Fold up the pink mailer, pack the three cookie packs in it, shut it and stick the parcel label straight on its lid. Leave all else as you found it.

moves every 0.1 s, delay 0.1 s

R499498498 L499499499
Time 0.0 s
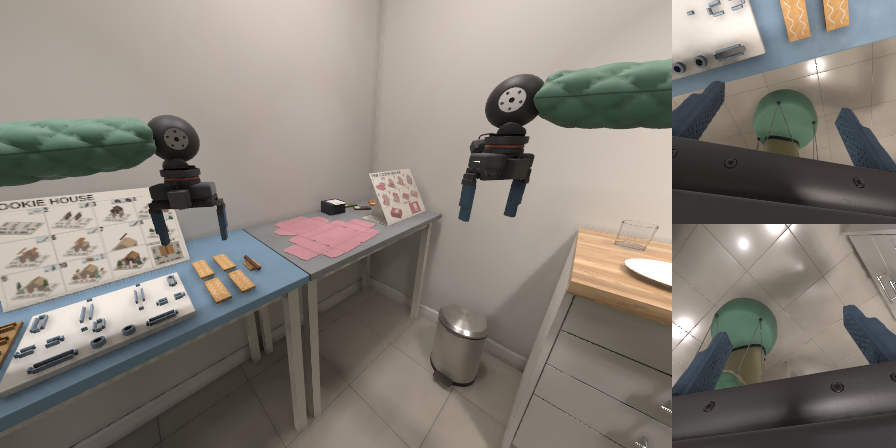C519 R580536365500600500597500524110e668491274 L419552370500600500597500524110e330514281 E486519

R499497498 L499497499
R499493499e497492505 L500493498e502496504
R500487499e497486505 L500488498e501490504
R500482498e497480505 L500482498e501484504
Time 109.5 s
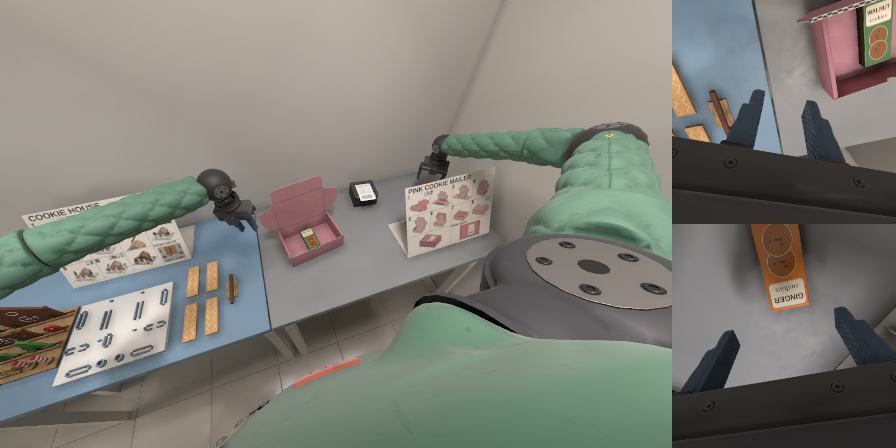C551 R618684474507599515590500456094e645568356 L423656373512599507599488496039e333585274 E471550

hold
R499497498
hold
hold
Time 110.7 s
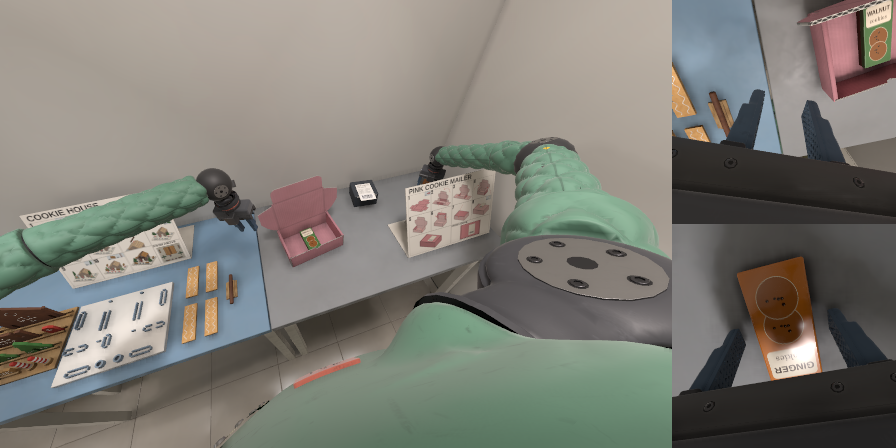C551 R624706484508599515590500456082e629583366 L423656373512599507599488496039e333584273 E471550

hold
hold
R499499499500500500470
hold
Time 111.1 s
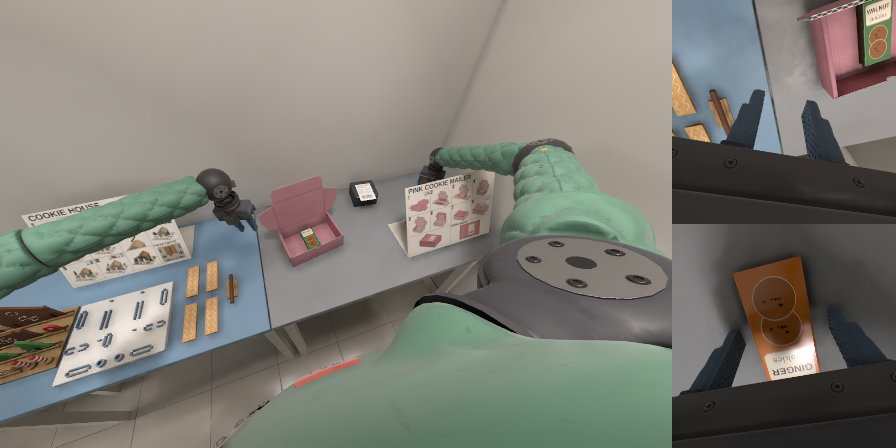C550 R623706485507599515590500456082e628583368 L423656373512599507599488496039e333584274 E471550

hold
hold
hold
hold
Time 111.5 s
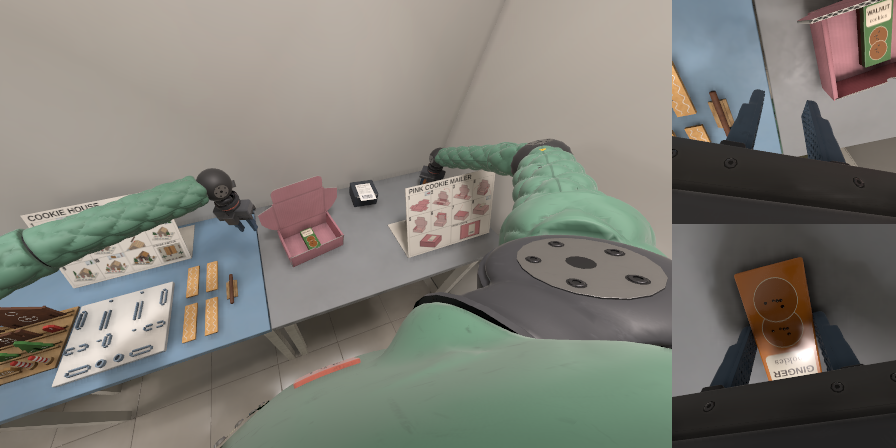C551 R624706484508599515590500456055e628583367 L423656373512599507599488496039e333584274 E471550

hold
hold
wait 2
R499496498
R498496498
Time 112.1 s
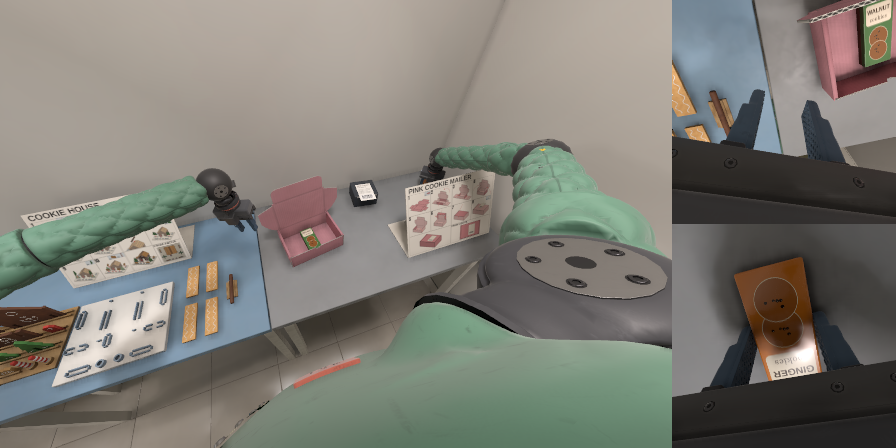C551 R623706484507599515590500456055e628583367 L423656373512599507599488496039e333584274 E471550

R499496498
hold
hold
hold
R498475495
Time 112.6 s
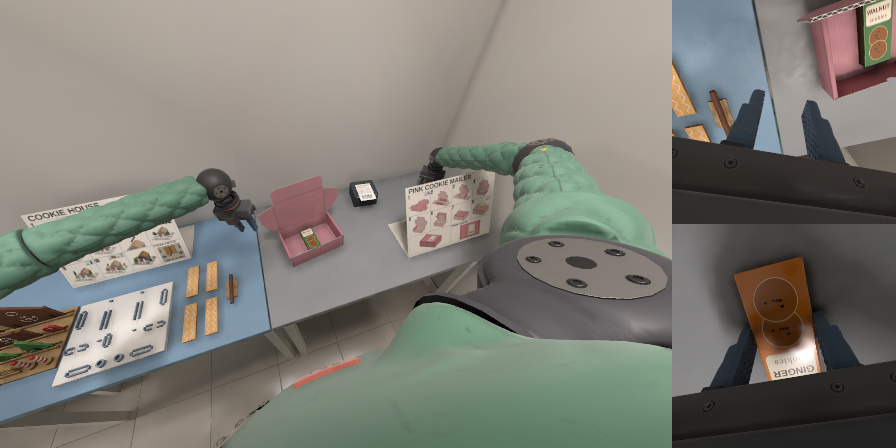C551 R623706484507599515590500456055e628583367 L423656373512599507599488496039e333584274 E471550

R495452491
R491443486
R483449482e515476492
R472463477
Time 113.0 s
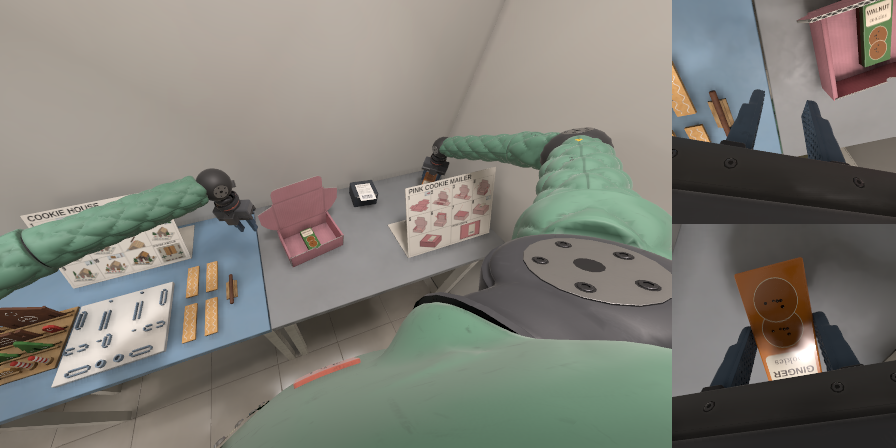C551 R619686479508598516590500456055e640570360 L423656373512599507599488496039e333584274 E471550

R461477472
R455491470
R452496470
R453498469
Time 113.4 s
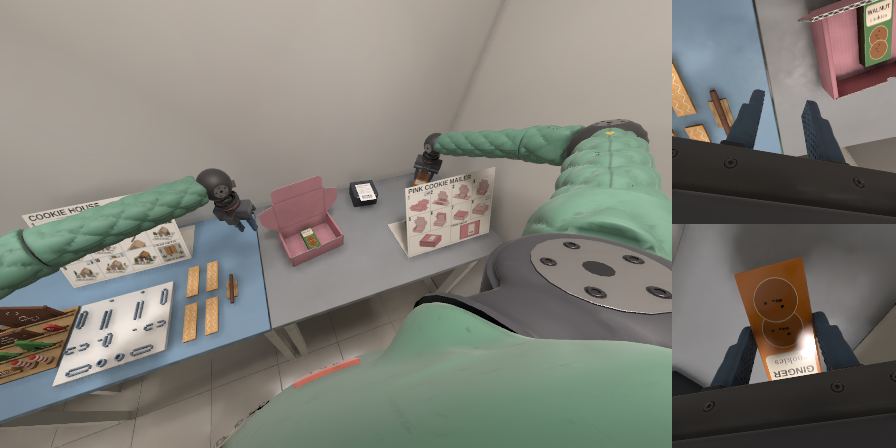C551 R601681468508598516590500456055e645566357 L423656373512599507599488496039e333585274 E471550

R454497469
R454496468500498500500e492501508
R453495467500496500500
R455494467500494500500
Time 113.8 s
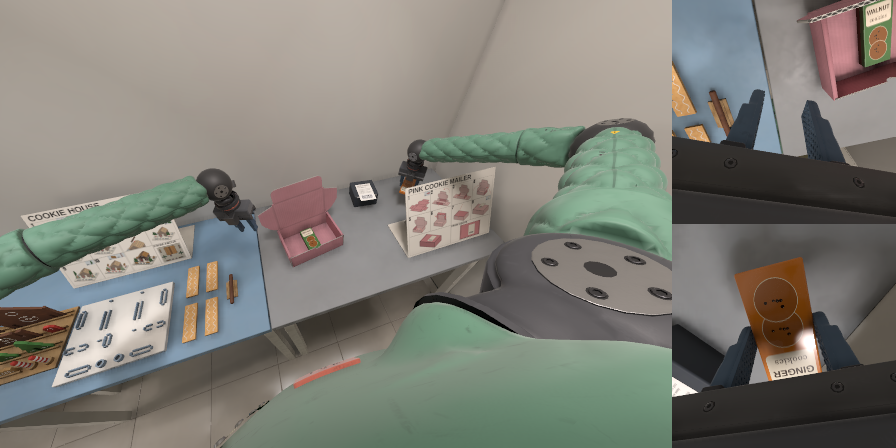C551 R581680455508598516591500458055e646565356 L423656373512599507599488496039e333584274 E471550

R456494466500491500500
R456492465500488501500
R458491465500487501500
R457491464500486500500e491501509
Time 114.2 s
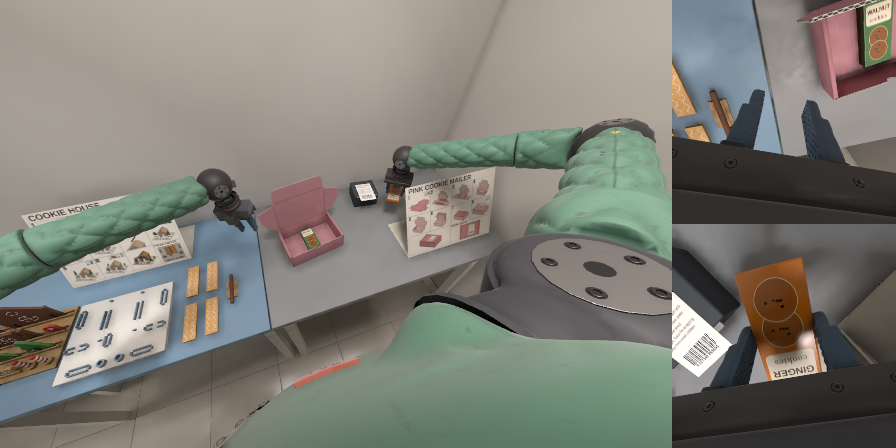C551 R562677440504598518596501473055e646566356 L423656373512599507599488496039e333585274 E471550

R458491464499486500500
R456490464499485500500
R457490464500486500500
R457490464500486500500
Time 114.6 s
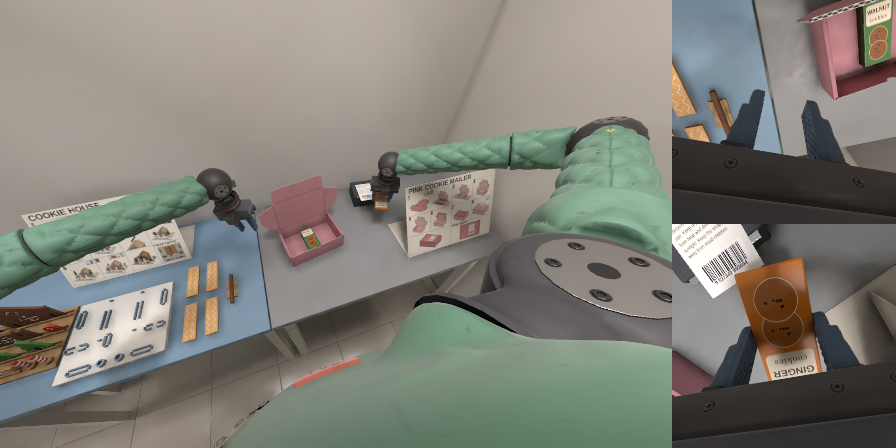C551 R544674426501598518600500494055e644566359 L423656373512599507599488496039e333584274 E471550

R457491463500486500500
R457491464500486500500e482505516
R457490464500485500500e478506518
R456490464500485500500e476507519
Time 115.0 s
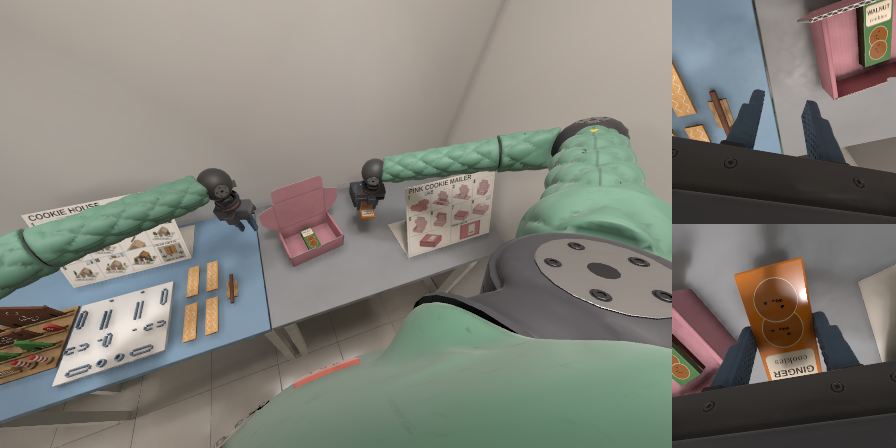C550 R526671411497598518599500516055e638568364 L423656374512599507599488496039e334584275 E471550

R457492465500486500500e475509519
R454494469500487500500e470510522
R451499474499489500500e461513526
R449505482499491500500e456516527
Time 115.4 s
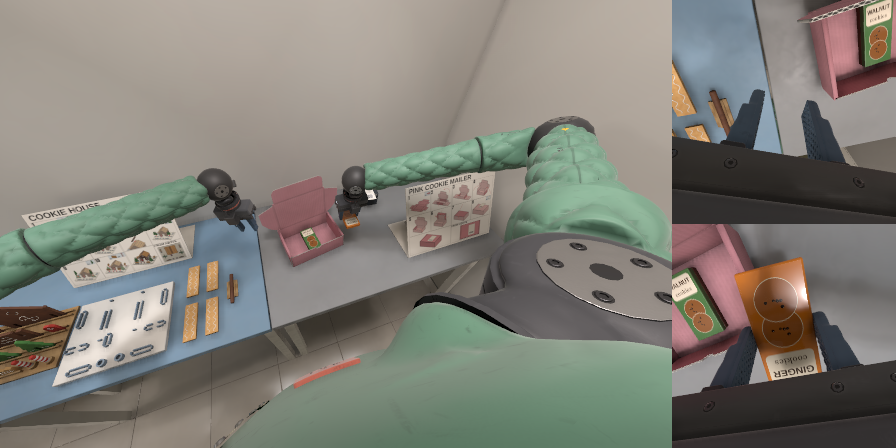C550 R506669398494598517594500534055e627572372 L423656374512599507599488496039e334585275 E471550

R448511489500493500500e451519527
R448515495500494500500e449520525
R449517498500495501500e447521522
R452522499501496501500e449519519
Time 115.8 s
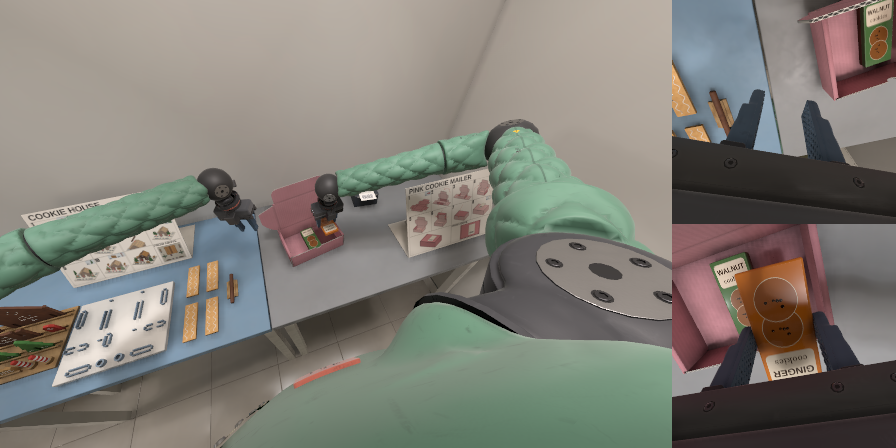C551 R484676396493599515590500543055e607579382 L423656373512599507599488496039e334584275 E471550

R457529498501496500500
R472539498
R487544498
R497533499
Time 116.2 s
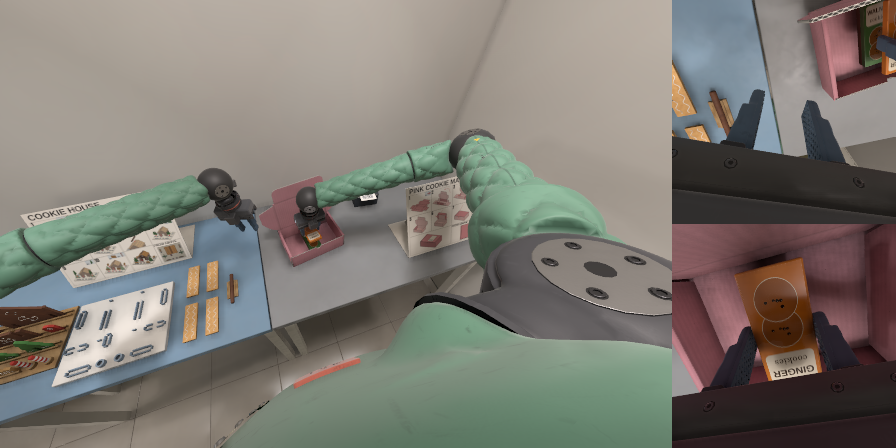C551 R472692395492599515589500546055e593589385 L424656373512599507599488496039e335584275 E471550

R501517499
hold
hold
R499498499
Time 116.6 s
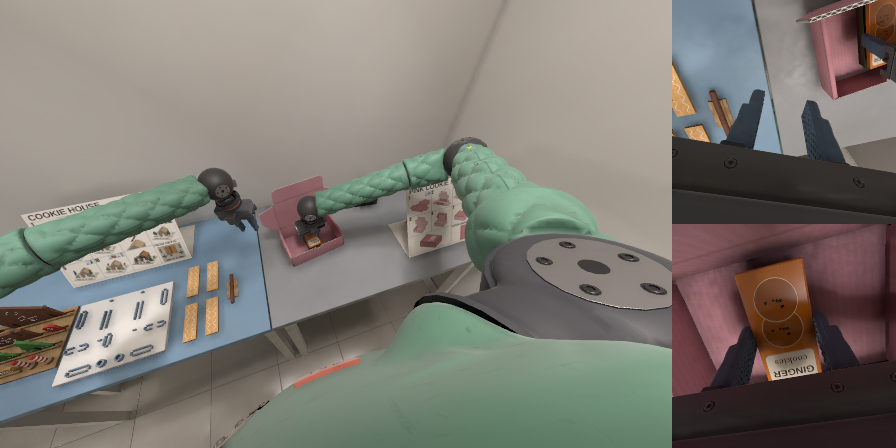C551 R472697395492598516589500546055e592592385 L424656373512599507599488496039e334584275 E471550

hold
hold
hold
R501499499
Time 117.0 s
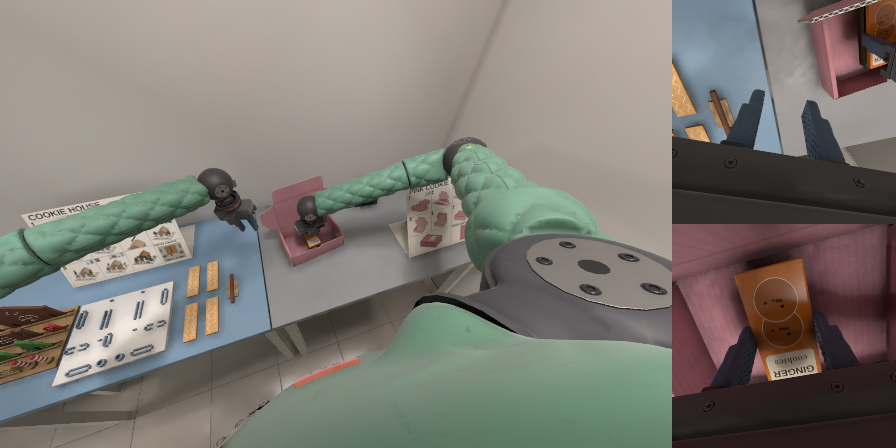C551 R472697396492598515589500546055e592592385 L424656373512599507599488496039e335584275 E471550

hold
hold
hold
R500498499500500500518
R500497499
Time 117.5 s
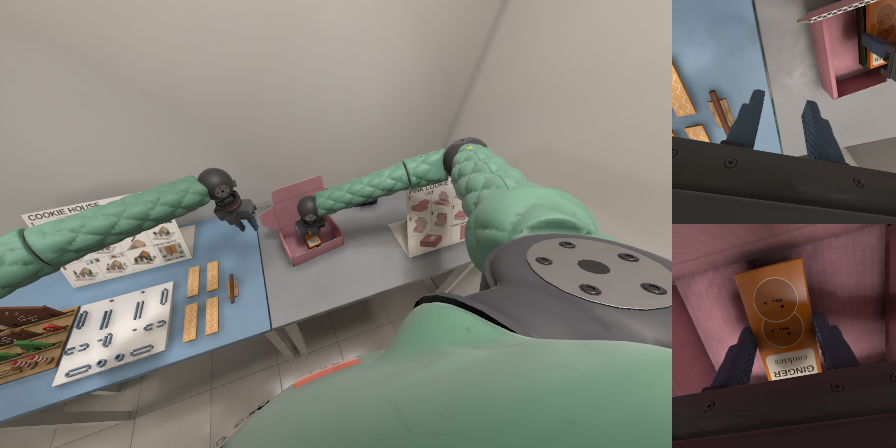C551 R472697396492598515589500546055e592592385 L424656373512599507599488496039e334584275 E471550

R500495499
R500490498e495495503
R501473499500499500500e500487504
R503456500500497500495e507480504
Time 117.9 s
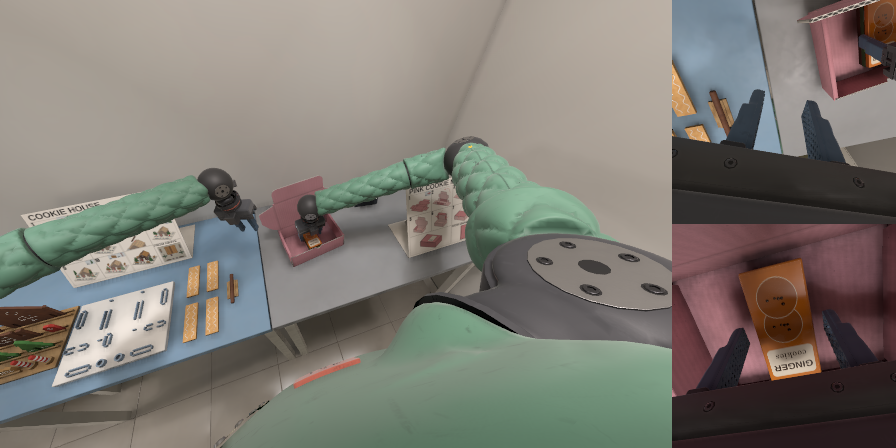C551 R472695396492598515589500546073e593588385 L424656373512599507599488496039e335584275 E471550

R513452501498493500500e517476501
R523456504497487500492e525474497
R532461507496482500500e532473493
R537466508495479500493 L500498500500501500500
